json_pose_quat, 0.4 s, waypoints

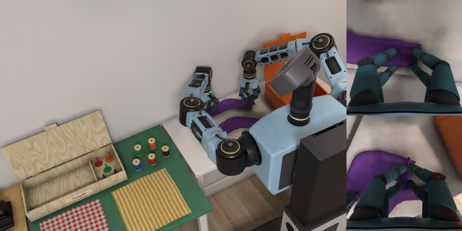R 531 -124 860, -1 0 -100, -71 -70 1, 0, tips 19 -2 131, 19 14 131, -19 11 132, -19 -5 131. L 592 73 827, 0 0 -100, -18 98 0, 28, tips 19 22 131, 19 -22 132, -19 -22 131, -19 22 131. Base. Camera -580 602 2042, 69 -21 -69, -40 -91 -12
{"right": {"position": [0.531, -0.124, 0.860], "rotation": [0.001, 0.923, -0.384, -0.005], "gripper": 0.000, "thumb": [0.019, -0.002, 0.131], "index": [0.019, 0.014, 0.131], "middle": [-0.019, 0.011, 0.132], "ring": [-0.019, -0.005, 0.131]}, "left": {"position": [0.592, 0.073, 0.827], "rotation": [0.001, 0.088, -0.996, 0.002], "gripper": 0.028, "thumb": [0.019, 0.022, 0.131], "index": [0.019, -0.022, 0.132], "middle": [-0.019, -0.022, 0.131], "ring": [-0.019, 0.022, 0.131]}, "base": [0.000, 0.000, 0.000]}

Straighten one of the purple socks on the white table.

{"right": {"thumb": [0.019, 0.029, 0.107], "index": [0.019, -0.031, 0.096], "middle": [-0.019, -0.033, 0.095], "ring": [-0.019, 0.037, 0.093]}, "left": {"position": [0.592, 0.073, 0.822], "gripper": 0.026, "index": [0.019, -0.021, 0.132], "middle": [-0.019, -0.021, 0.131], "ring": [-0.019, 0.021, 0.131]}}
